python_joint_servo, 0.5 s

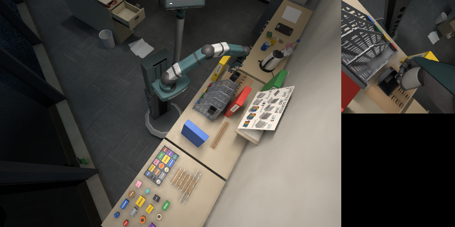R joints -72 49 63 66 -130, 292 602 1113, 57 26 -78, -73 -28 -62, 0, tips 20 60 114, 23 70 99, 5 73 105. Torso joints 768. Base. Camera 616 -417 2286, -28 24 -93, 59 81 3
arm.servo_j([-1.258, 0.853, 1.101, 1.149, -2.277])
arm.gripper.move(0.000)
arm.move_thumb(0.020, 0.060, 0.114)
arm.move_index(0.023, 0.070, 0.099)
arm.move_middle(0.005, 0.073, 0.105)
torso.move(0.768)
base.move(0.000, 0.000, 0.000)

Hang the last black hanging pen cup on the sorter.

arm.servo_j([-1.243, 0.852, 1.163, 1.090, -2.295])
arm.move_thumb(0.021, 0.068, 0.108)
arm.move_index(0.023, 0.070, 0.100)
arm.move_middle(0.005, 0.072, 0.105)
